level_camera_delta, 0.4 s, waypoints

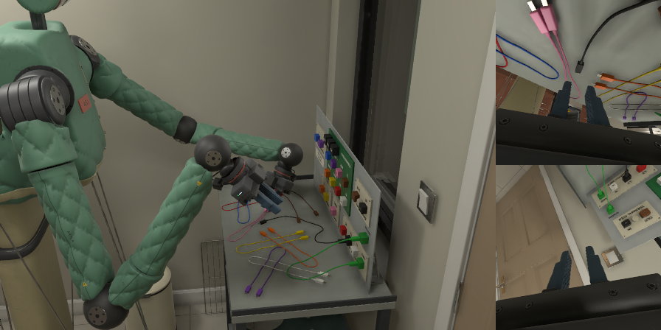R 58 616 1046, 73 69 0, 20 -21 96, 24. L 52 915 1542, -43 84 -33, 60 0 -80, 23. Base. Camera 983, -1 44 90, 100 2 0

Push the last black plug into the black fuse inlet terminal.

R500500499 L502510501501500500500 B500500500
